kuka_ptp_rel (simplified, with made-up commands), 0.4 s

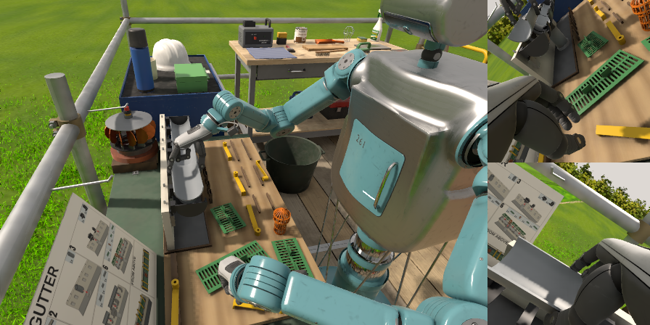R joints 41 26 -24 105 25 -77 35, 591 -187 959, 17 21 -96, 98 -2 17, 44, tips 15 10 124, 15 94 127, 6 44 63. L joints 51 36 -48 85 78 -66 -41, 522 160 856, -1 -2 -100, -33 94 -1, 16, tips 15 -31 124, 24 -63 125, 6 -62 125. Torso joints 312. Base. Camera 615 507 1456, -23 -79 -57, -97 25 4

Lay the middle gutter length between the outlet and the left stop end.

R: PTP_REL {A1 -2.90, A2 0.62, A3 0.82, A4 1.80, A5 -1.85, A6 2.37, A7 1.39}
R: GRIP(28.6)
